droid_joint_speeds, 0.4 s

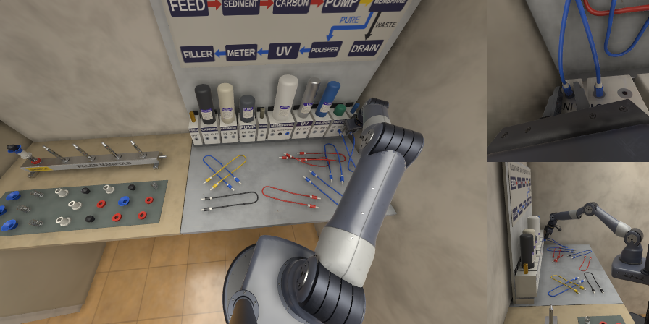R joints 7 68 33 0 53 -38, 804 -90 83, 43 -5 -90, -46 85 -27, 24. Torso joints 503. Base. Head 23 54. Camera 9 182 678, 54 23 -81, 39 -92 0

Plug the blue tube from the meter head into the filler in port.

[0.04, -0.13, 0.26, 0.02, -0.13, -0.05, 0.78, 0.000, -0.001, 0.000, -0.002, 0.00, 0.00]
